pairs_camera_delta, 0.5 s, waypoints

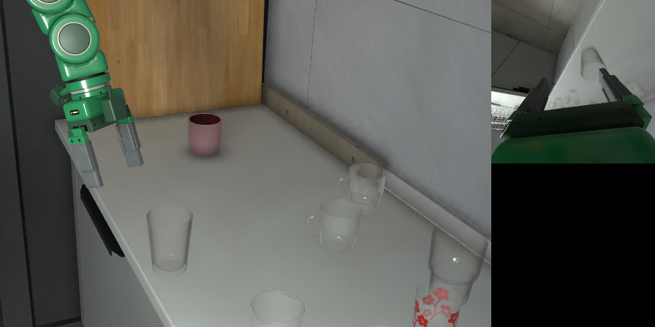R -211 9 1101, 23 95 23, 47 -31 82, 94. Camera 674, 5 -91 -42

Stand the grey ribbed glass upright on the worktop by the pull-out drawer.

position x=+12 y=+47 z=+105 rotation rx=-15.9 ry=+21.8 rz=-19.9
